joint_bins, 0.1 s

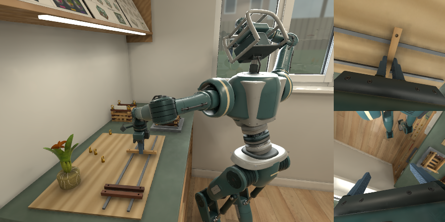R joints 161 39 -113 98 -34 109 -123, 302 -183 457, 0 0 -100, 0 100 0, 110. L joints 75 113 -95 118 -94 70 61, 235 516 33, 0 0 -100, 82 -57 0, 15. Torso joints 384. Base. Camera -574 776 550, 84 -43 -34, -46 -89 -2

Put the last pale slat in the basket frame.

128 128 128 127 128 128 128 255 129 127 138 131 132 138 131 0 128 128 128 128
